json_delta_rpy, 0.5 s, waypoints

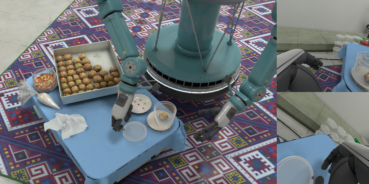R 518 -174 38, -3 0 -100, 96 -28 -3, 10, tips 17 27 107, 18 61 108, 6 44 74. L 428 90 32, 3 -76 -65, -100 -3 0, 96, tips 15 12 123, 21 -106 124, 4 -106 125. Camera 1102 39 851, -67 -18 -72, -28 96 2

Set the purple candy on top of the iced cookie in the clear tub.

{"right": {"position": {"x": -0.6, "y": 0.1, "z": -2.2}, "rotation": {"roll": -0.7, "pitch": -1.0, "yaw": 20.0}, "grip": 0.04, "thumb": {"thumb_x": 0.2, "thumb_y": 5.7, "thumb_z": -0.4}, "index": {"index_x": 0.2, "index_y": -1.9, "index_z": -0.1}, "middle": {"middle_x": 0.0, "middle_y": 0.0, "middle_z": 1.0}}, "left": {"position": {"x": 0.0, "y": -0.1, "z": 0.1}}}
